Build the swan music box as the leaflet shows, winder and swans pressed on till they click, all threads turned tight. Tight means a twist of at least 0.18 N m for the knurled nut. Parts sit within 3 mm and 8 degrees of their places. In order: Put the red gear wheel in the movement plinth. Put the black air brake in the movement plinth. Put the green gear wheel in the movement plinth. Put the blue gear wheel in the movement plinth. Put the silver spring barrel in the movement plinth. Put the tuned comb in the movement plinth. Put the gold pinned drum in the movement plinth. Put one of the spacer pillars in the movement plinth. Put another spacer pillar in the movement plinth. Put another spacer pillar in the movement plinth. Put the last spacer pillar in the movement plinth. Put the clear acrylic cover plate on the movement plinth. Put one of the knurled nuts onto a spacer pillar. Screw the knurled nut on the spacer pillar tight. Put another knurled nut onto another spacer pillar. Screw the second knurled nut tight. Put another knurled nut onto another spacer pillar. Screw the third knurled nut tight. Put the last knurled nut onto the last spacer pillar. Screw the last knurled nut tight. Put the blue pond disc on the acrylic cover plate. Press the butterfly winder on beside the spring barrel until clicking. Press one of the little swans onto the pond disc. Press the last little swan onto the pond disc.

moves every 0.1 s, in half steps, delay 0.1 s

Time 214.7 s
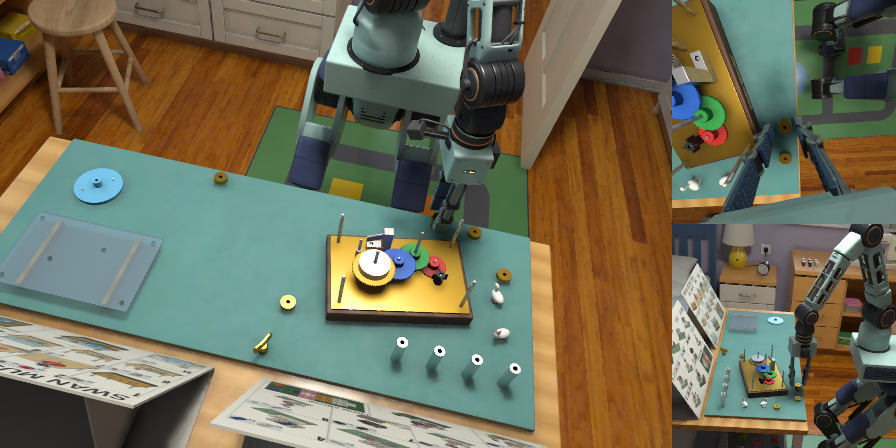C551 R563678402499600500501500600036e550536451

R502504500
hold
hold
R500498500500500498464
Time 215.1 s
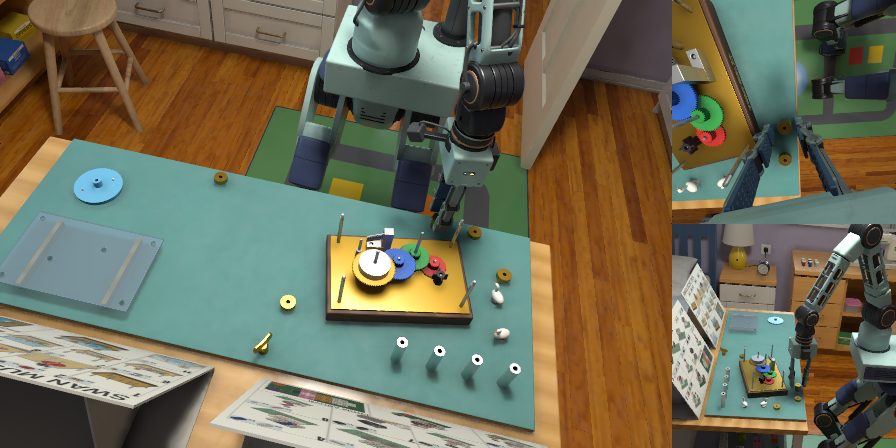C551 R563678402499600500501500600036e550536451

hold
hold
hold
hold
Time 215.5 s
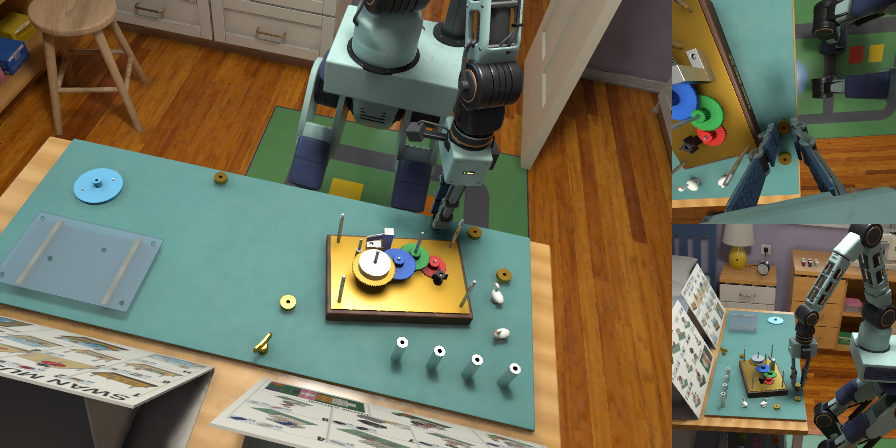C551 R563678402500600499501501600022e550536451

hold
hold
hold
R498480500
R498458499
